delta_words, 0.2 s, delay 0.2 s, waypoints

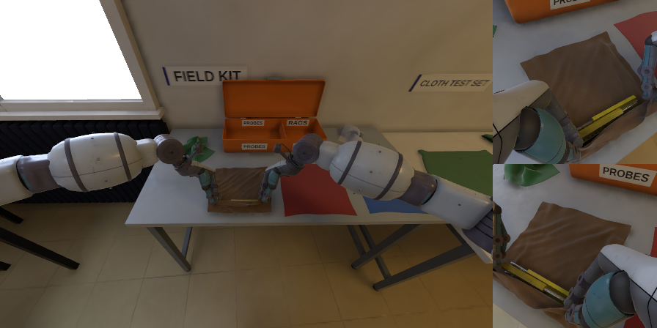R 71 576 393, -37 71 -60, -21 56 80, 0, tips 22 52 153, 31 66 156, 6 61 154. L -123 575 388, 36 71 -61, -21 -57 -79, 0, tips 15 -51 154, 26 -65 155, 6 -66 155. Base. Head 0 45. Camera 1447, 0 71 71, 100 0 0

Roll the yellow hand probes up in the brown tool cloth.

R down 2 away 8 tipnear 4 open 1t502524490i498481492m501494497 L down 2 away 8 tipnear 4t509472489i503521492m501509496 B500500500
